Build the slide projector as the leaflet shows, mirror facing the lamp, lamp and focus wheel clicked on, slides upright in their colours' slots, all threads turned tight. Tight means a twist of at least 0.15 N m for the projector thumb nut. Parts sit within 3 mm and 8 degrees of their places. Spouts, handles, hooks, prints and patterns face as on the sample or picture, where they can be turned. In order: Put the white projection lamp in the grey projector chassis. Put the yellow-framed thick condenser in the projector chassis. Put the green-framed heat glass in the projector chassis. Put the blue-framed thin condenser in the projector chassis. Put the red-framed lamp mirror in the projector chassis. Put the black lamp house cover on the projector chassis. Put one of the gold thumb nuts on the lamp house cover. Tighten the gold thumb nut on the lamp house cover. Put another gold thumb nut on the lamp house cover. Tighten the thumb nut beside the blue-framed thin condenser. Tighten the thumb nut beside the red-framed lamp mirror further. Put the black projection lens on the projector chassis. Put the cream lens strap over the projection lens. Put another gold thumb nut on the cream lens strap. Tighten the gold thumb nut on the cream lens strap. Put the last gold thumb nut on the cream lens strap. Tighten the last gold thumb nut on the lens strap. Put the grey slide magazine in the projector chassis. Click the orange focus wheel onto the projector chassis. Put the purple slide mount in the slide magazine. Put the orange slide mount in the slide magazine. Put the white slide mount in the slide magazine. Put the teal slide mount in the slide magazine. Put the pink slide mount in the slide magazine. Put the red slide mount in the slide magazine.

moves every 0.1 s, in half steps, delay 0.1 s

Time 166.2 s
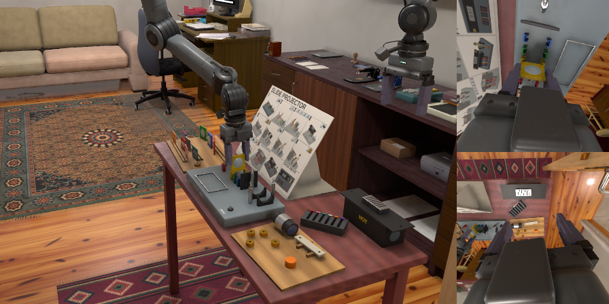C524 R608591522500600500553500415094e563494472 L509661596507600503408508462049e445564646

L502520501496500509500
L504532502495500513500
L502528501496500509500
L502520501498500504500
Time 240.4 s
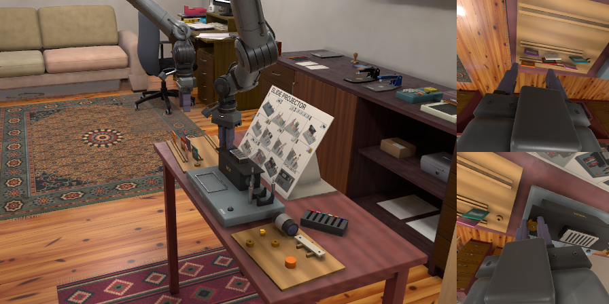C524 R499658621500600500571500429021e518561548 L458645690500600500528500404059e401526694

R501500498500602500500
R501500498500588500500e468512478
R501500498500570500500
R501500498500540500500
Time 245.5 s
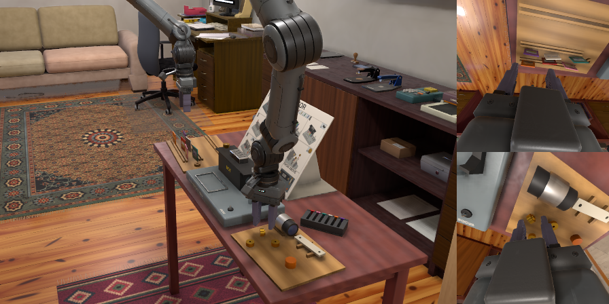C524 R524675520501600501588500453034e529543473 L459645690500600500528500404059e401526694

R499498502506516496500
R497498501509520495500
R497498503509524495500
R497498503507524494500
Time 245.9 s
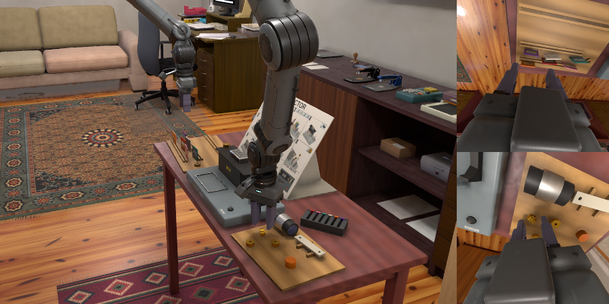C524 R524674521505600506580500440034e526542471 L459645690500600500528500404059e401526694

R498498504508526492500
R497498501508526492500
R497496501508526492500e488498493
R497496501508526492500
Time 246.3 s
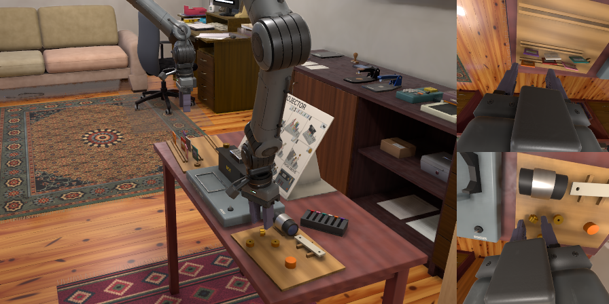C524 R524674521511599509568499427034e523542469 L459645690500600500528500404059e401526694

R497498501508524492500
R497498501506524492500
R500498500506526492500
R498498499506526492500
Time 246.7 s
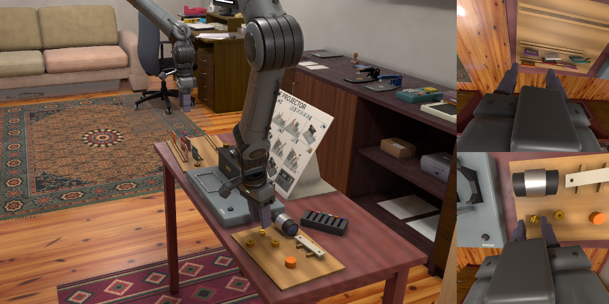C524 R523673521519598511553500415034e520542468 L459645690500600500528500404059e401526694

R498496499504526491500
R497496501504526491500
R500498500505524489500
R500498500503524488500
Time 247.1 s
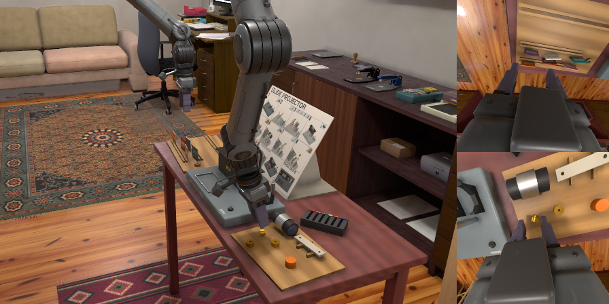C524 R523672521529595510533500406034e513545468 L459645690500600500528500404059e401526694

R496496498502526490500
R498496499502526490500
R499498497502526490500
R498502499502524490500e479516515
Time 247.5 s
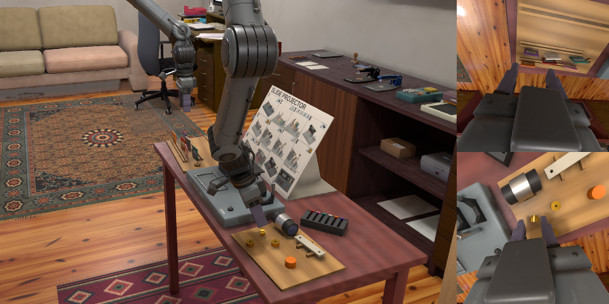C524 R523672521537593506516500401034e509547469 L459645690500600500528500404059e401526694

R498506499502522490500
R500514500500516494500
R498520499499510497500
R500514500499504497500
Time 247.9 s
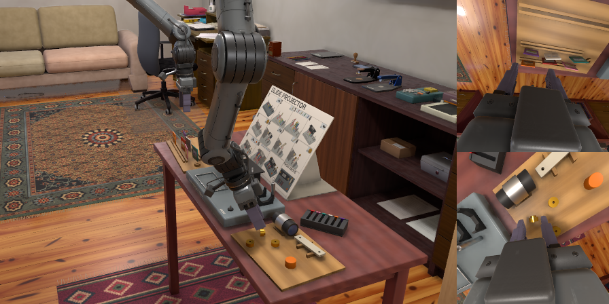C524 R522674521542591500501500400034e503551473 L459645690500600500528500404059e401526694

R500504500
R501500498500500500500
hold
R500502500
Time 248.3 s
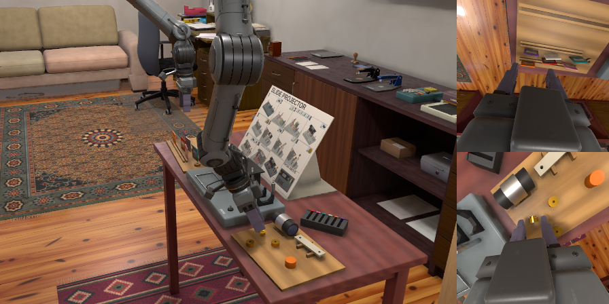C524 R522675521543590500501500400034e503552474 L459645690500600500528500404059e401526694

R500510500
R500518500
R502522501501502503500
R502522501
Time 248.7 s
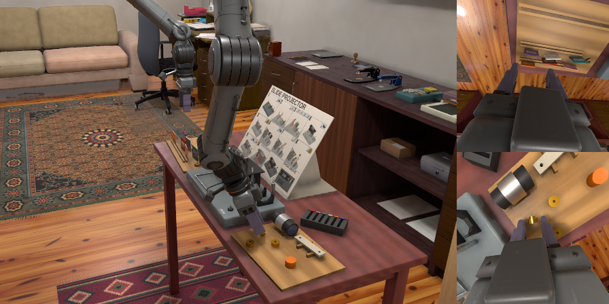C524 R522678521543591500501500400034e502552475 L459645690500600500528500404059e401526694

R501516498
R498510499
hold
R499502502
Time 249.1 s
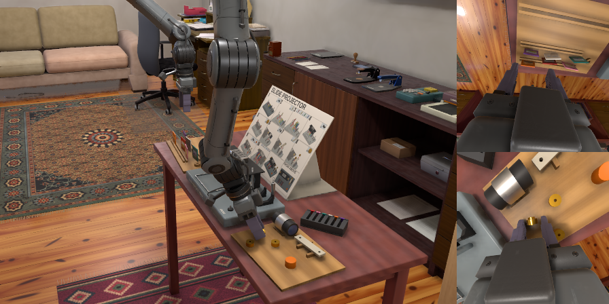C524 R522681521542591500500500400034e501554478 L459645690500600500528500404059e401526694

R500502500500500500467
hold
hold
hold
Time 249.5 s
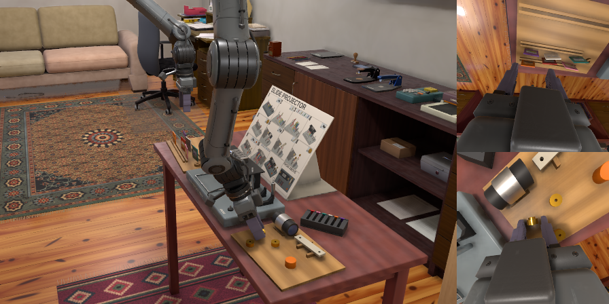C524 R522681521542591500500500400030e501554478 L459645690500600500528500404059e401526694

hold
hold
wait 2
R500480500
R500458500
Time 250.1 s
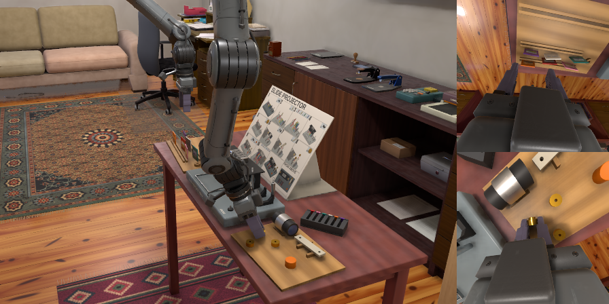C524 R522680521542591500500500400020e501553477 L458645690500600500528500404059e401526694

R501444498e520472463
R500438500500500500500
R497438503500504504500
R493446506501510509500
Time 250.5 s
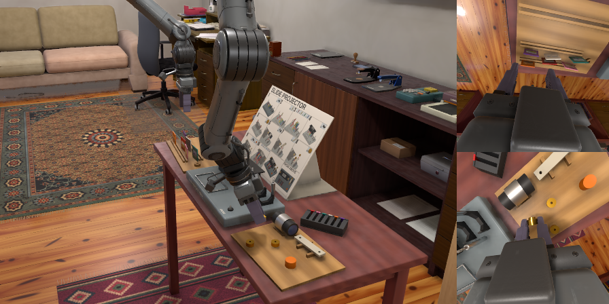C524 R522666521540592500499500400020e505547468 L459645690500600500528500404059e401526694

R492466510501514513500
R489488511500518515500
R488498512502518516500
R486500514503518519500
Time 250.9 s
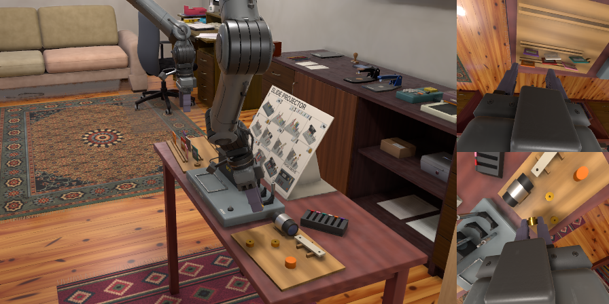C524 R520662523530595496486500401020e505544465 L459645690500600500528500404059e401526694

R486502512503520519500
R486502512504520517500
R486500514504518517500
R486500514504518517500
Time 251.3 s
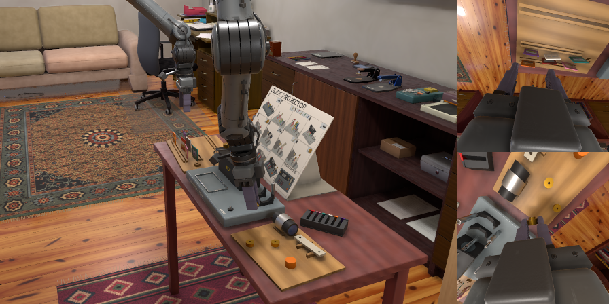C524 R517662526516599495472500404020e502544465 L458645690500600500528500404059e401526694

R488502512506518516500e483504504
R488502514506518516500e483506504
R488500514506520516500e478508506
R486498514506520516500
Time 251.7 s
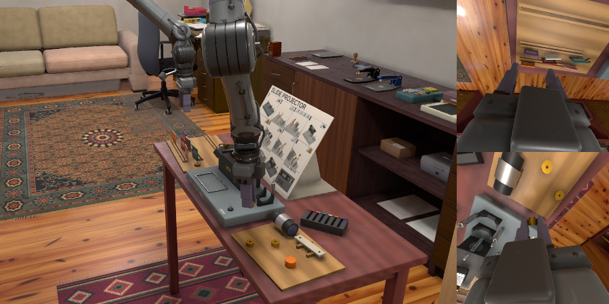C524 R514663528505600498460500408020e499545465 L459645690500600500528500404059e401526694

R486498514508518516500
R488500514508518516500
R489500515508518516500
R489500517509518515500
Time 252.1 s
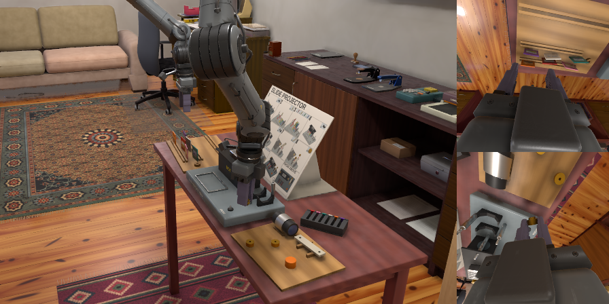C524 R511662532492600505446500416020e493547468 L459645690500600500528500404059e401526694

R488500514510520513500
R488500514510520513500
R489500517512518514500
R490498518512518514500
